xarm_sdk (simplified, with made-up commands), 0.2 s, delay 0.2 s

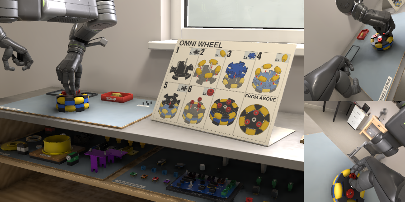R 438 -102 80, 0 -1 -100, -98 -21 0, 13, tips 15 33 124, 23 61 125, 6 61 124, -10 43 56, -22 42 51. L 423 154 135, -1 0 -100, -87 49 0, 14, tips 17 -27 106, 17 -67 108, 6 -44 74, -10 -40 66, -21 -39 60. Base. Camera -662 -1024 361, 86 47 -22, 48 -88 -1
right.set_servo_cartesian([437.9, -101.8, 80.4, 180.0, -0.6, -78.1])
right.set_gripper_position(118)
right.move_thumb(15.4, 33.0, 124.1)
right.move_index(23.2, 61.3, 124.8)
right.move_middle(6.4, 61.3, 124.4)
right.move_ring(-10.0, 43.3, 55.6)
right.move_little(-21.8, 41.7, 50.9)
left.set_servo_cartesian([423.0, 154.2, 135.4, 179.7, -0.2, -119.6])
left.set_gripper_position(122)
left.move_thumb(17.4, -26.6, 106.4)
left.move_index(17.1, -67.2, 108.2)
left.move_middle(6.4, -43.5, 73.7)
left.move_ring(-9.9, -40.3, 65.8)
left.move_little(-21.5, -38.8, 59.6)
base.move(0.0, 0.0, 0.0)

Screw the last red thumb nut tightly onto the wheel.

right.set_servo_cartesian([437.4, -103.4, 79.2, 180.3, -0.1, -130.4])
right.set_gripper_position(0)
right.move_thumb(17.8, 43.9, 121.0)
right.move_index(21.6, 52.8, 121.9)
right.move_middle(6.4, 56.7, 122.8)
right.move_ring(-10.3, 42.8, 55.8)
right.move_little(-21.4, 41.7, 50.9)
left.set_servo_cartesian([423.0, 154.1, 135.3, 179.7, -0.2, -119.6])
left.set_gripper_position(119)
left.move_thumb(17.3, -26.7, 106.3)
left.move_index(17.0, -67.1, 108.1)
left.move_middle(6.4, -43.6, 73.8)
left.move_ring(-9.9, -40.4, 65.9)
left.move_little(-21.2, -38.7, 59.6)
base.move(0.0, -0.1, 0.0)
